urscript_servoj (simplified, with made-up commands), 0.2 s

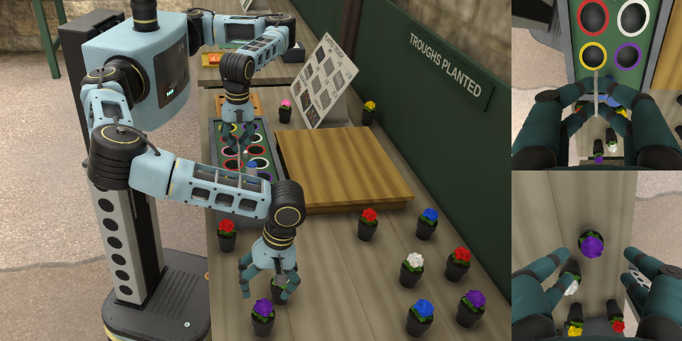R joints 98 61 -113 78 -84 83 -5, 494 -425 150, -13 -5 -99, -93 -35 14, 62, tips 19 -39 131, 19 39 131, -19 39 131, -19 -39 131. L joints 94 10 -89 111 -86 91 125, 315 -49 233, 1 1 -100, 92 40 1, 0, tips 18 6 130, 19 -8 130, -19 -7 131, -19 7 131. Torso joints 744. Base. Camera 620 -992 862, -21 78 -59, 96 28 2
right: servoj([1.7084, 1.0586, -1.9657, 1.3557, -1.4629, 1.4522, -0.0918])
right: rq_move(113)
right: set_thumb([0.019, -0.039, 0.131])
right: set_index([0.019, 0.039, 0.131])
right: set_middle([-0.019, 0.039, 0.131])
right: set_ring([-0.019, -0.039, 0.131])
left: servoj([1.6332, 0.1681, -1.5473, 1.9447, -1.5096, 1.5933, 2.1878])
left: rq_move(255)
left: set_thumb([0.018, 0.006, 0.130])
left: set_index([0.019, -0.008, 0.130])
left: set_middle([-0.019, -0.007, 0.131])
left: set_ring([-0.019, 0.007, 0.131])
set_torso([0.744])
set_base([0.000, 0.000, 0.0000])

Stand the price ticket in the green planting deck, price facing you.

right: servoj([1.7091, 1.0578, -1.9654, 1.3571, -1.4625, 1.4534, -0.0897])
right: set_thumb([0.019, -0.038, 0.130])
right: set_middle([-0.019, 0.038, 0.131])
right: set_ring([-0.019, -0.038, 0.131])
left: servoj([1.6011, 0.0314, -1.5895, 1.8303, -1.5594, 1.5482, 2.2090])
left: set_thumb([0.018, -0.011, 0.120])
left: set_index([0.019, 0.020, 0.112])
left: set_middle([-0.019, 0.022, 0.111])
left: set_ring([-0.019, -0.022, 0.111])
